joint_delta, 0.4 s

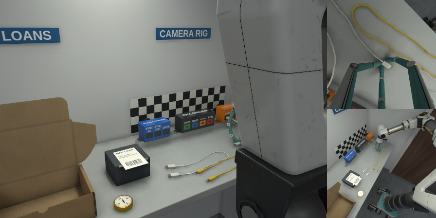R joints 76 63 -107 98 79 -61 -64, 521 -416 14, 1 1 -100, -21 98 1, 11, tips 0 -9 200, 22 7 200, -3 3 202. Torso joints 469. Base. Camera -178 280 481, 85 -41 -33, -43 -90 1

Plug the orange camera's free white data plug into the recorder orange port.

R512507508513506480531489t500500500i488501498m504500495 B500500500
